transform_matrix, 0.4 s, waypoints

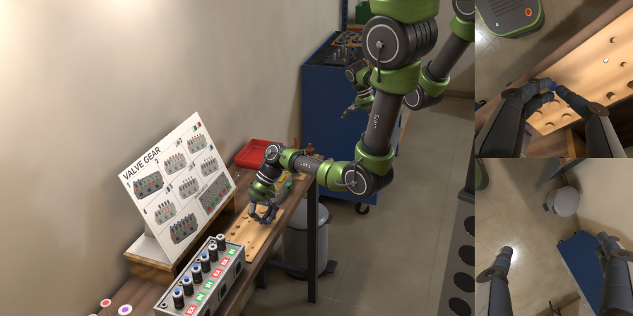R 560 -414 959, 27 -10 -96, 96 -1 27, 126, tips 0 -75 146, 12 74 147, -12 74 147. L 498 243 883, -1 -2 -100, 37 93 -3, 3, tips 0 11 145, 12 -11 147, -12 -6 145. Base. Camera -413 1164 1867, 64 -58 -50, -70 -71 -8
right matrix: 0.034 0.963 0.268 0.560 0.995 -0.008 -0.095 -0.414 -0.089 0.270 -0.959 0.959; gripper: 0.126; thumb: 0.000 -0.075 0.146; index: 0.012 0.074 0.147; middle: -0.012 0.074 0.147
left matrix: -0.927 0.374 -0.015 0.498 0.374 0.927 -0.022 0.243 0.005 -0.026 -1.000 0.883; gripper: 0.003; thumb: 0.000 0.011 0.145; index: 0.012 -0.011 0.147; middle: -0.012 -0.006 0.145
base: 0.000 0.000 0.000

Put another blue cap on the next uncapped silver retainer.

right matrix: 0.034 0.963 0.268 0.559 0.995 -0.008 -0.096 -0.414 -0.090 0.270 -0.959 0.959
left matrix: -0.928 0.373 -0.015 0.482 0.373 0.928 -0.021 0.325 0.006 -0.025 -1.000 0.944; gripper: 0.000; thumb: 0.000 0.009 0.144; index: 0.012 -0.005 0.146; middle: -0.012 -0.005 0.145
